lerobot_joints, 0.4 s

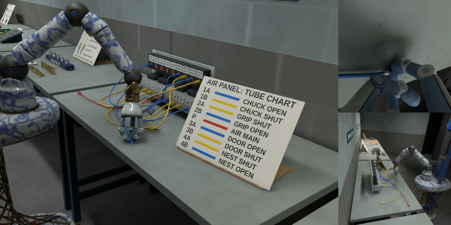R joints 28 45 -10 100 -25 38 112, 391 -355 13, -23 -30 -93, -57 -73 38, 18, tips 0 28 101, 8 -2 141, -14 4 145. Torso joints 564. Base. Camera -236 -1452 609, 56 75 -36, 81 -59 2
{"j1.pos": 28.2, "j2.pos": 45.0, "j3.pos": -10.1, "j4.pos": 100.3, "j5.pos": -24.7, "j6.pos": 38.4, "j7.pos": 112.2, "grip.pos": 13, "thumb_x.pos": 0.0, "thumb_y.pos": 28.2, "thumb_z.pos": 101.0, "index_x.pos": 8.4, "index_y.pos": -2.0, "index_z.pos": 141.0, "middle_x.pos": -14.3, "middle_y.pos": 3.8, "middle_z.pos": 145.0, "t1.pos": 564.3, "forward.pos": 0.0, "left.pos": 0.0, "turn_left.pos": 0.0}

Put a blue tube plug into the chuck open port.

{"j1.pos": 29.2, "j2.pos": 38.5, "j3.pos": -7.2, "j4.pos": 102.5, "j5.pos": -25.6, "j6.pos": 42.4, "j7.pos": 109.2, "grip.pos": 3, "thumb_x.pos": 0.0, "thumb_y.pos": 28.5, "thumb_z.pos": 101.6, "index_x.pos": -10.8, "index_y.pos": -0.3, "index_z.pos": 130.6, "middle_x.pos": 3.8, "middle_y.pos": -2.2, "middle_z.pos": 135.9, "t1.pos": 563.0, "forward.pos": 0.0, "left.pos": 0.0, "turn_left.pos": 0.0}
